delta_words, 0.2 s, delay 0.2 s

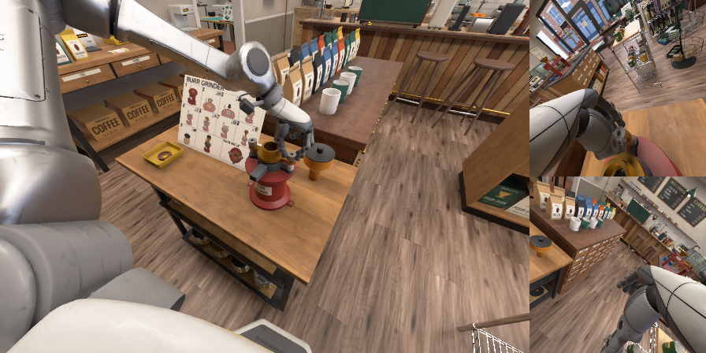R 500 102 76, 0 100 0, 42 0 91, 104, tips 9 -10 133, 25 112 135, 7 113 135, -11 113 131. L 73 329 411, 0 100 0, -100 0 9, 19, tips 15 -32 135, 26 -67 135, 6 -68 135, -11 -43 71. Base. Head 25 45. Camera 546, 0 71 70, 100 0 0

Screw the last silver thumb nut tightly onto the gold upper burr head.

R right 0 L right 0 cw 6 close 17t503472490i498511496m500512495r500500495 B500500500
